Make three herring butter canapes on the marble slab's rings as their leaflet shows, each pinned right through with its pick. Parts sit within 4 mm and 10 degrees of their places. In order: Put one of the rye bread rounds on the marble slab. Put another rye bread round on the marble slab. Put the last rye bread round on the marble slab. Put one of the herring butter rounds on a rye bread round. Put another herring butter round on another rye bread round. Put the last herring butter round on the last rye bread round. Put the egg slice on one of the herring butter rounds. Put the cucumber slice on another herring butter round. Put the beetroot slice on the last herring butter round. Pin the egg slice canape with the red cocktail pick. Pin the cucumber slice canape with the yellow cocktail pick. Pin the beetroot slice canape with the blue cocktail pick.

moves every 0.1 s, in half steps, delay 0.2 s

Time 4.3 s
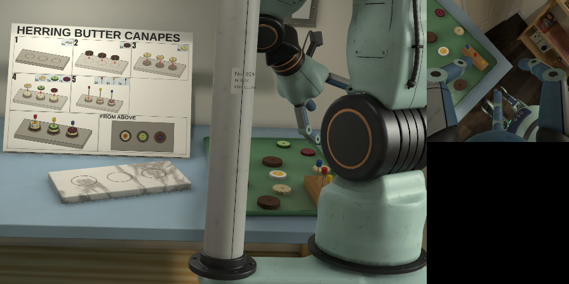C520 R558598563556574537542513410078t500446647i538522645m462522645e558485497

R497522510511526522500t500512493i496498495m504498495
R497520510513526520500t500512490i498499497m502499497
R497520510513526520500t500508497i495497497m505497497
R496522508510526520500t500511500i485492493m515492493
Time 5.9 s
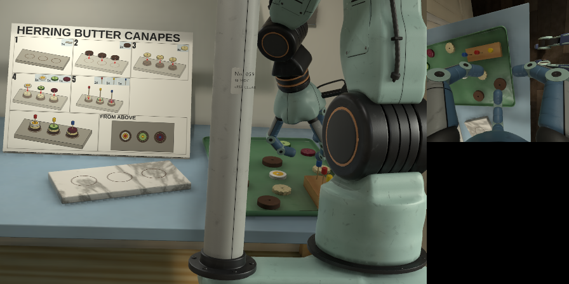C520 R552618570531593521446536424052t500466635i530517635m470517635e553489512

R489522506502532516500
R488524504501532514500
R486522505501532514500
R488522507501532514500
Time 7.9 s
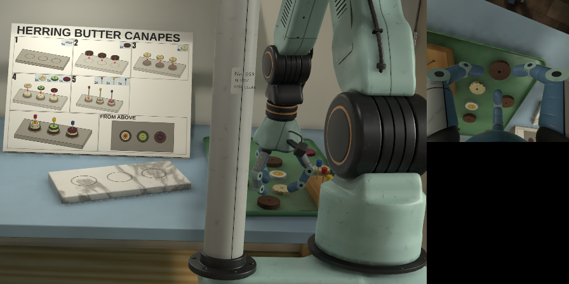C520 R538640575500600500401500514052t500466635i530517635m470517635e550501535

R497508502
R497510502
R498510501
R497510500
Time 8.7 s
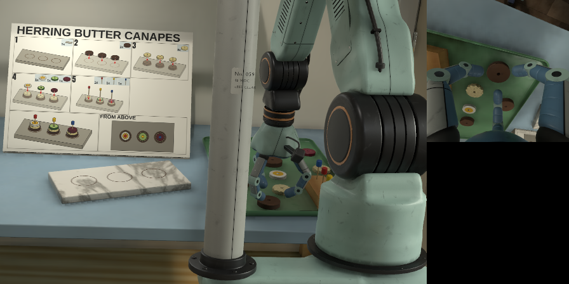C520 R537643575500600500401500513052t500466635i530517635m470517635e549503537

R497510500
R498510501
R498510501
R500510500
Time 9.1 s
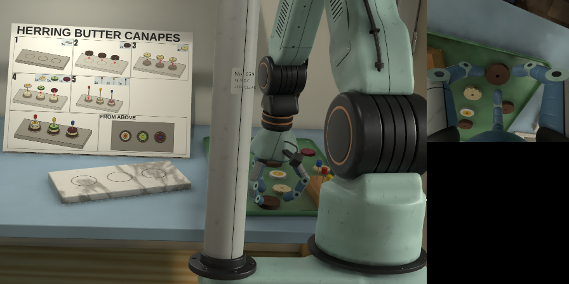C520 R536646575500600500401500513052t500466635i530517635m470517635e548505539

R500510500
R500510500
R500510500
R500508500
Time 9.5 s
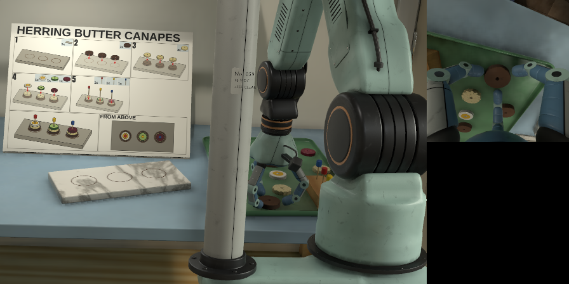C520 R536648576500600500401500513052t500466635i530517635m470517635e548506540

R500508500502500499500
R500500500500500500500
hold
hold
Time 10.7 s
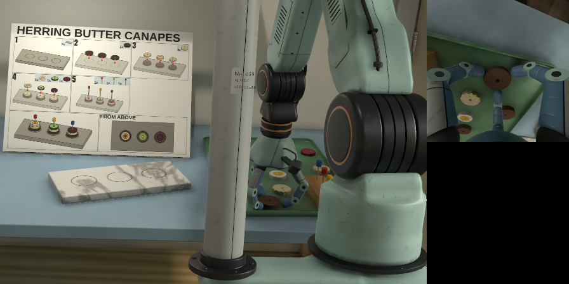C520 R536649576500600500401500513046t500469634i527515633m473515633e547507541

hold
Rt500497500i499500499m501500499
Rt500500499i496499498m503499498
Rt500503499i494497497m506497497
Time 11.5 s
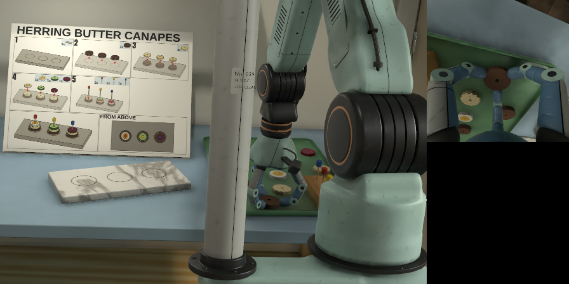C520 R536649576500600500401500513039t500470633i523512632m477513632e547507541

R474464502
R446464505
R419472508i493498497m506498498
R403484510
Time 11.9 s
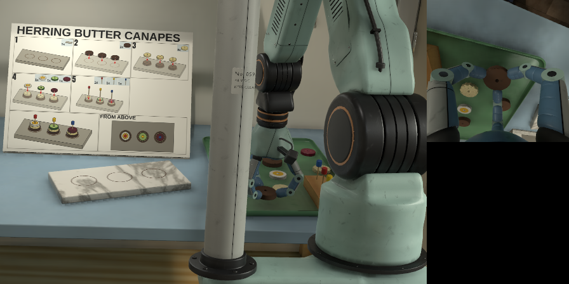C520 R532643576500600500401500513039t500470633i523512632m477512632e547504538

R396494511
R394496512
R394496512501500502500
R393496510
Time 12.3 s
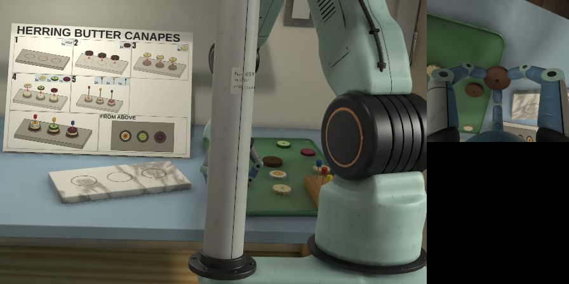C520 R511640577500600500401500513039t500470633i523512632m477513632e538505536

R393498510
R394498512
R394498512
R393498510
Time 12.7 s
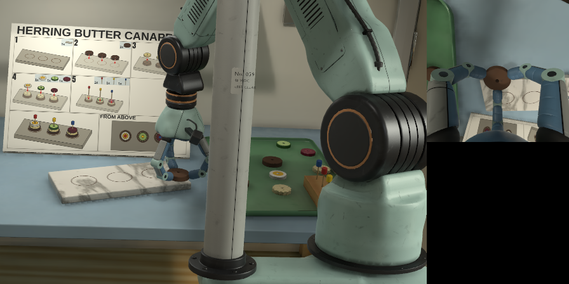C520 R487639579500600500401500513039t500470633i523512632m477513632e527510537

R393496510
R393496510
R400498510
R409498508
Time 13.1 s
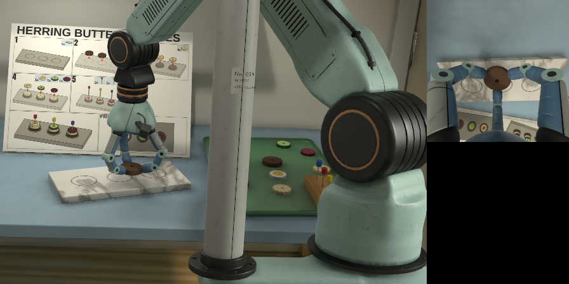C520 R463638581500600500401500513039t500471633i523512632m477513632e515518537

R426498508
R445500506
R470500503
hold
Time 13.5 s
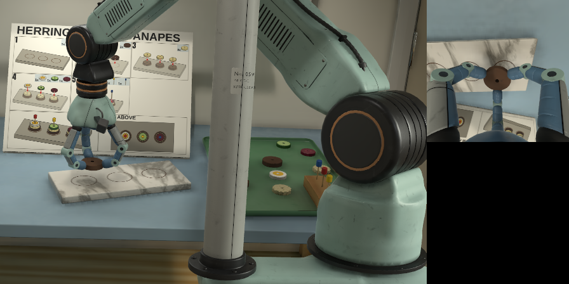C520 R445638583500600500401500513039t500471633i523512632m477513632e505529537

hold
hold
hold
hold
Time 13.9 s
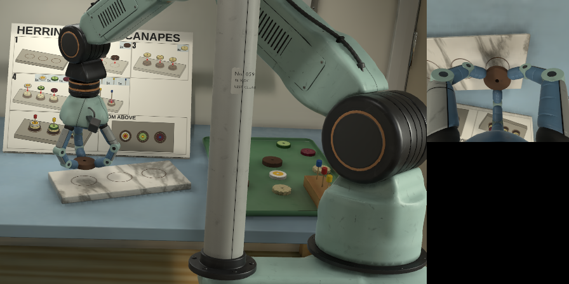C520 R442637583500600500401500513039t500471633i523512632m477513632e503531537

R498504501
R498510501
R500512500m507498497
R501510502t500504498
R501510502
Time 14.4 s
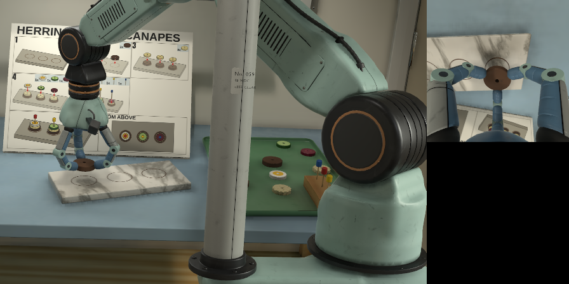C520 R442639583500600500401500513039t500471633i523512632m477513632e502532538

R498510501
R498510501
R500510500t500503499
R500510500
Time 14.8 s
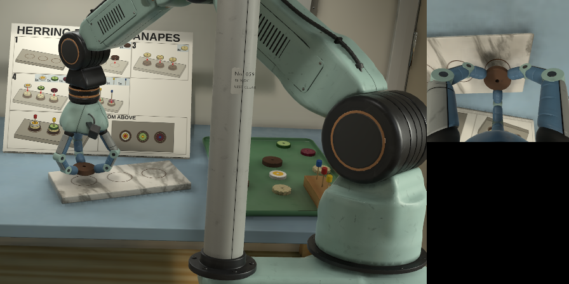C520 R442641583500600500401500513039t500471632i523513632m477513632e502533538

R500510500
R500510500
R500510500
R500510500
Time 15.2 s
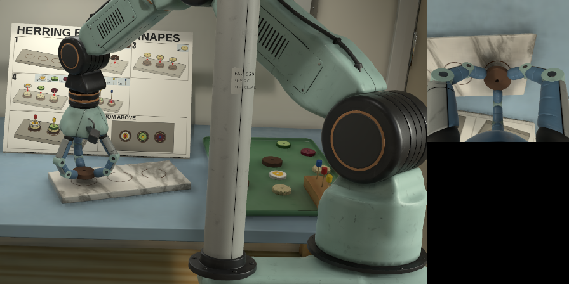C520 R442643583500600500401500513039t500471632i523513632m477513632e501534539

R500510500
R500508500
R500506500
R500506500
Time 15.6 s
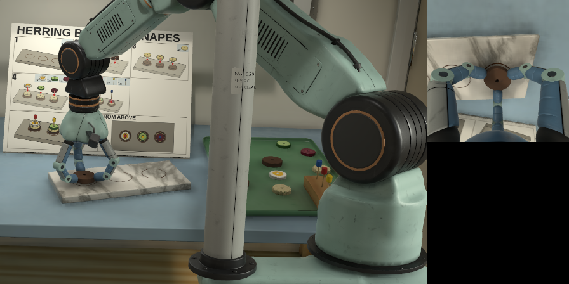C520 R442646583500600500401500513039t500471632i523513632m477513632e501536539

R500506500i494498498
R500500500
hold
hold
hold
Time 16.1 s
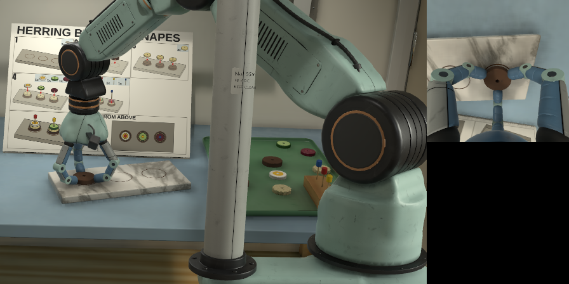C520 R442646583500600500401500513039t500471632i523513632m477513632e501536539

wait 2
Rt500502499i495498498m505498498
Rt500501499i498499499m502499499
Rt500499500i501500500m499500500
Rt500497500i502502500m498501500
Rt500495502i504503500m496502501
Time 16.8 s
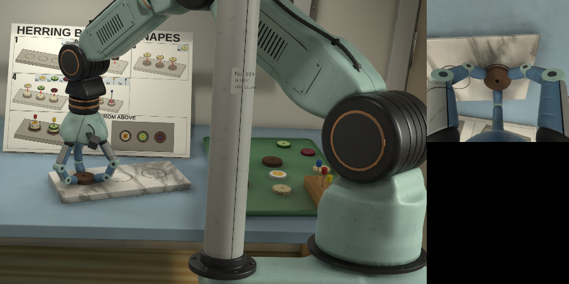C520 R442646583500600500401500513040t500471632i524513632m476513632e501536539

Rt500495503i506504503m495504503
Rt500498502i505503503
Ri502502502
R500500500i501501501
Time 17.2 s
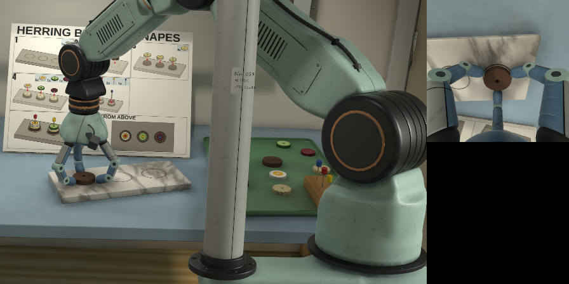C520 R442646583500600500401500513050t500466634i529516634m472516634e501536539

R500488500i502501501m498501501
R506476501t500500501
R532476506500496500500i501500501
R563484510500494500500
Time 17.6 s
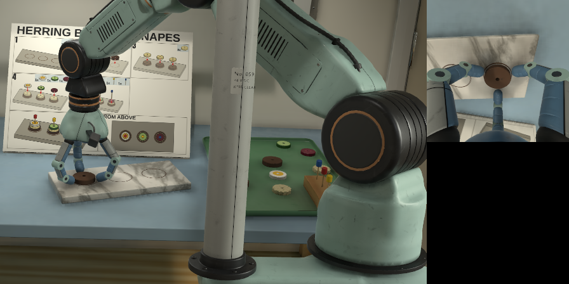C520 R442644583500600500401500513052t500466634i530517635m470517635e501535539

R584490515500492500500i499500500
R598496517499490498500
R600502517499490498500
R603504518500492500500
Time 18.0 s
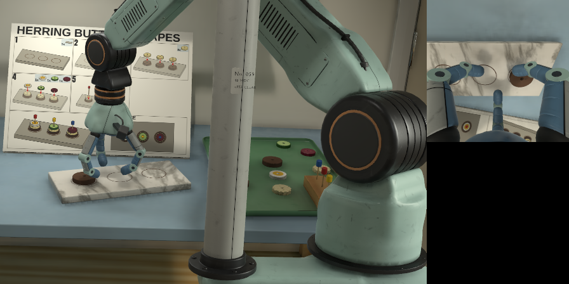C520 R460641586500600500400500507053t500466635i530517636m470518635e511525540

R603504518502492499500
R603502518500490497500
R602502516499490498500
R602504516499490498500
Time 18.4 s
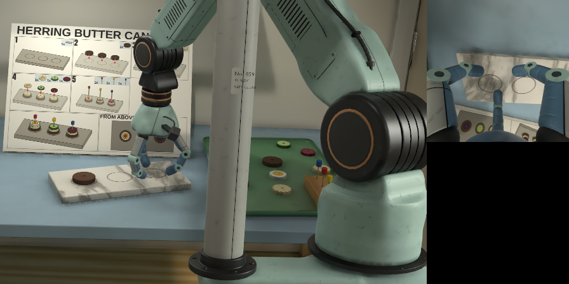C520 R479642590499600501400499501053t500466635i530517635m470518635e520520542

R600504517500490497500
R600504517502492499500
R595502516500492500500
R586504515499492498500
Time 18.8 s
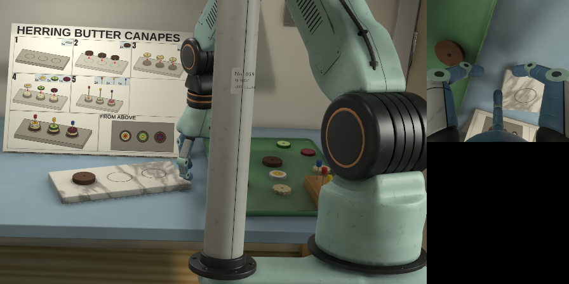C520 R502643595500600500400500493053t500466635i530517635m470518635e531515545

R570502513499494498500
R548502507502496499500
R525500504
R507500502
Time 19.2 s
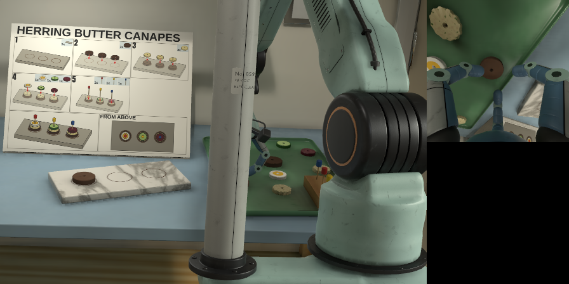C520 R519643598500600500401500488053t500466635i530517635m470518635e540514546

R501500502499500498500
hold
hold
hold
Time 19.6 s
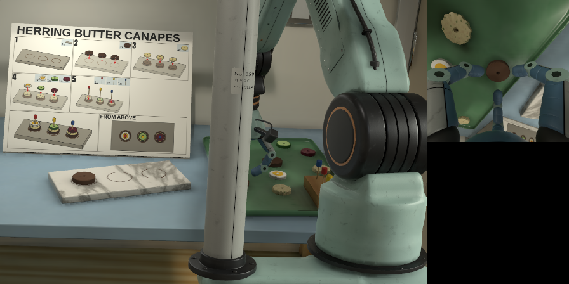C520 R521643598500600500401500488053t500466635i530517635m470518635e541513547

R499504498
R499508498
R502510499
R502510499
R502510499
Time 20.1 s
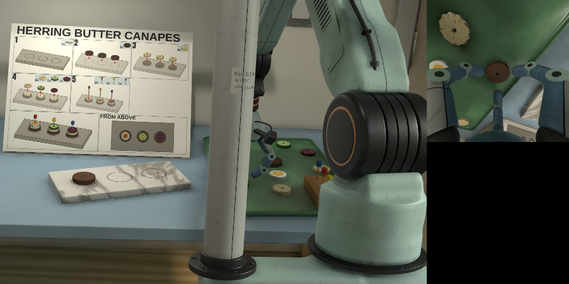C520 R521644598500600500401500488053t500466635i530517635m470518635e541514547

R500510500
R500510500
R500510500
R500510500
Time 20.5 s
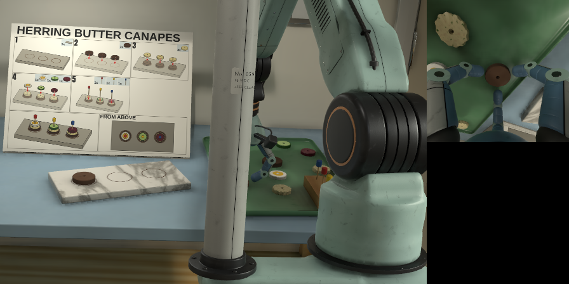C520 R521647598500600500401500488053t500466635i530517635m470518635e541515548

R500508500
R500506500
R500506500
R500500500
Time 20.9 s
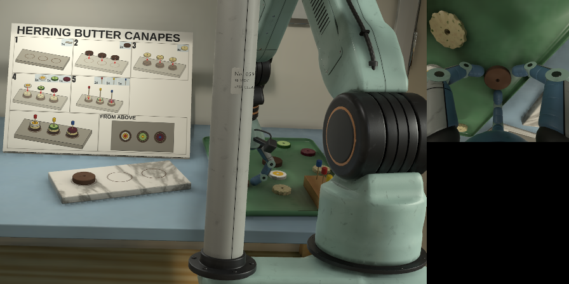C520 R521649598500600500401500488053t500466635i530517635m470518635e541516549

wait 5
Ri499499499m502499499
Rt500505497i496497497m505497497
hold
Ri496498499
Ri495497500m505497500
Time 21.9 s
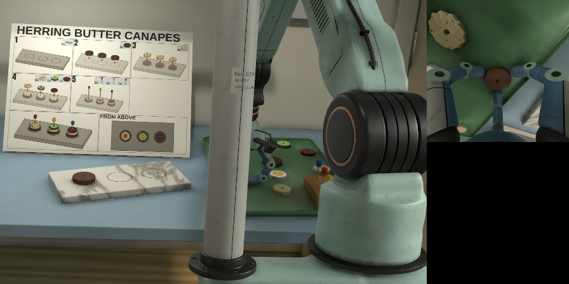C520 R521649598500600500401500488047t500469634i527516633m473516633e541516549

hold
Rt500498501i500500499m499500500
Rt500499500i497499498m502499498
R500500500498500501500t500502500i494497497m505498497
Rt500504499i492496496m508496496
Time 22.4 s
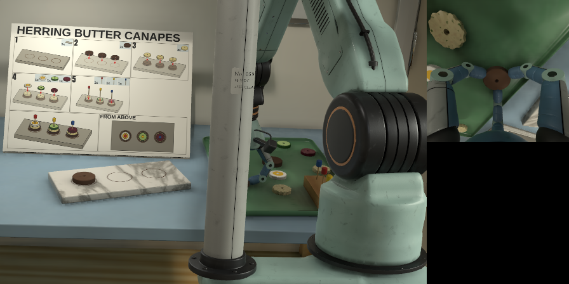C520 R521649598500600500401500488042t500470633i525514633m475514633e541516549

hold
R500492500t500506497i491495497m508495497
R497480500t500504498i494497499m506497499
R483470498
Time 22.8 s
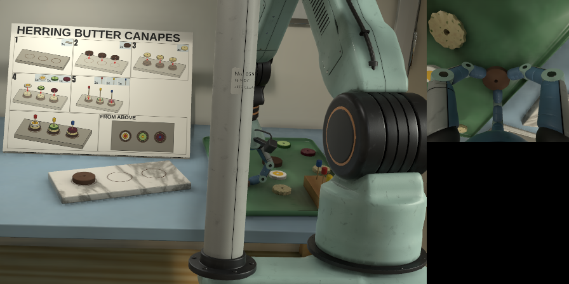C520 R521649598500600500401500488039t500470633i523513632m477513632e541517549

R462464496i494497498m506497498
R438468494i494497497
R417478492
R407488492
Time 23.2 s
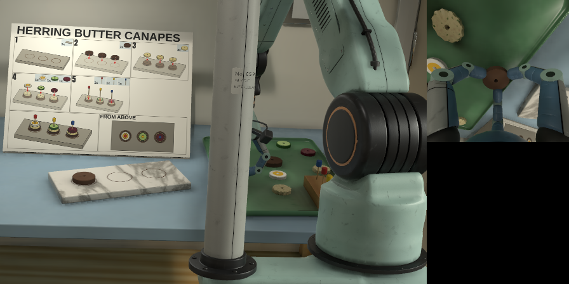C520 R515642597500600500401500488038t500471633i522513633m477513633e538513545

R403494490500502500500
R403494490
R401494492
R402496493
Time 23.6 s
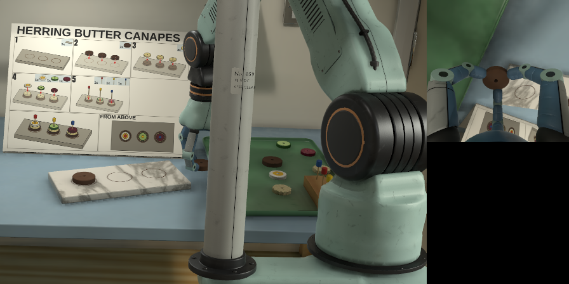C520 R495639595500600500401500489038t500471633i522512633m477513633e528516543

R403498490
R408496491
R417496492501502502500
R432496493
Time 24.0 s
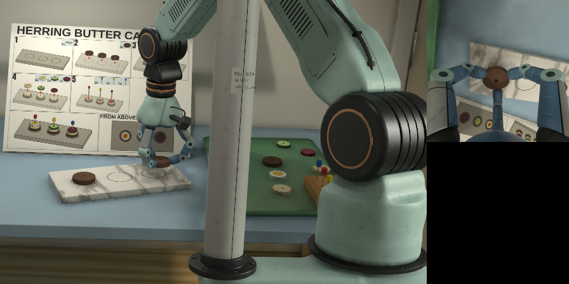C520 R474638592501600500401501489038t500471633i522512633m477513633e518521542

R449498496
R470500497
R490500500
hold
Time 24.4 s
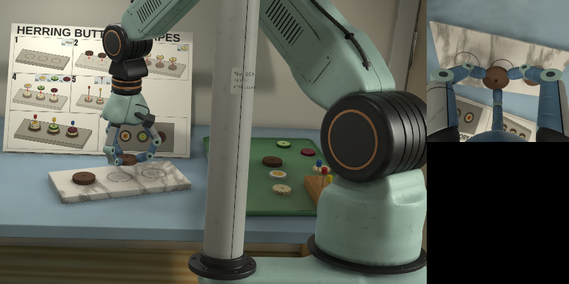C520 R460637591500600500401500490038t500471633i522512633m477513633e512525541

hold
hold
R497508500
R496518498
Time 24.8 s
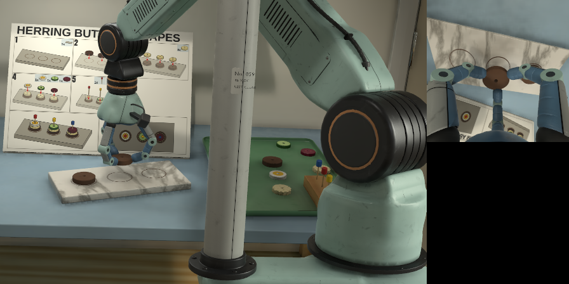C520 R460637591500600500401500490038t500471633i522512633m477513633e512525541

R496526498
R497528500
R497524500
R498516501i494496497m506496497
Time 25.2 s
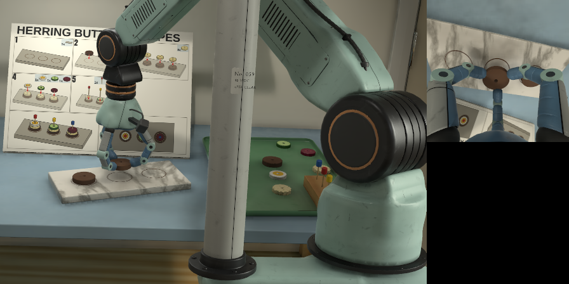C520 R459642591500600500401500490038t500471633i522512633m477513633e510528542

R500512500
R500510500
R500506500
hold
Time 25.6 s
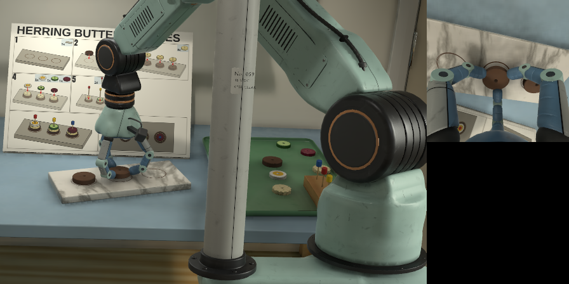C520 R459645591500600500401500490038t500470633i522512633m477512633e510530543

R502502499
hold
hold
Rt500502499i495498497m504497497
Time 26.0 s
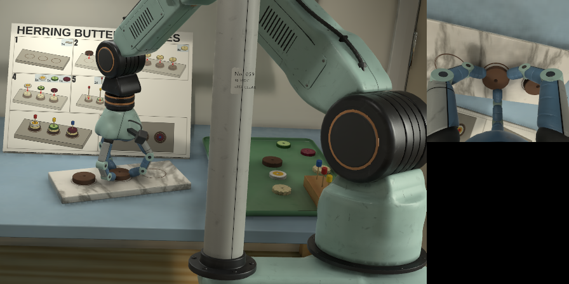C520 R459646591500600500401500490038t500470633i522512633m477512633e509530543

Rt500501499i498499499m501499499
Rt500499500i501501500m499501500
Rt500497500i503502500m497502500
Rt500495502i504502500m496503500
Rt500494504i508505503m493504503
